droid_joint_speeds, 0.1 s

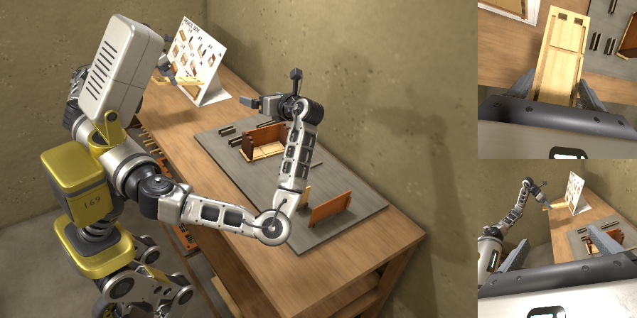R joints 83 60 -40 94 -46 77 -24, 432 -187 425, 17 93 -33, 96 -23 -14, 110. L joints 65 65 -32 98 -95 103 19, 472 360 227, 33 -20 -92, -16 -98 15, 79. Torso joints 365. Base. Camera -267 -839 1014, 52 55 -65, 75 -66 5

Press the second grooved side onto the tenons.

[-0.41, -0.21, -0.14, 0.31, -0.12, -0.56, -0.15, 0.00, 0.45, -0.16, -0.50, -0.40, 0.37, 0.16, 0.51, 0.37, 0.001, 0.000, 0.000, 0.00]
